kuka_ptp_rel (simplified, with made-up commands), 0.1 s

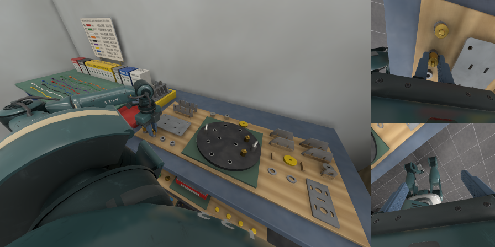R joints 124 46 -74 112 -49 115 -101, 303 -180 344, 0 0 -100, 0 -100 0, 110. L joints 107 114 -108 123 -97 91 -60, 246 486 39, -1 -1 -100, 94 35 -1, 19. Torso joints 355. Base. Head 49 40. Camera 85 64 443, 50 58 -64, 76 -65 0

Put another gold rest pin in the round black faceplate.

R: PTP_REL {A1 -0.01, A2 0.05, A3 0.01, A4 0.03, A5 0.01, A6 0.00, A7 -0.01}
L: PTP_REL {A1 0.18, A2 -0.03, A3 1.68, A4 0.20, A5 0.94, A6 1.60, A7 0.07}
L: GRIP(9.8)
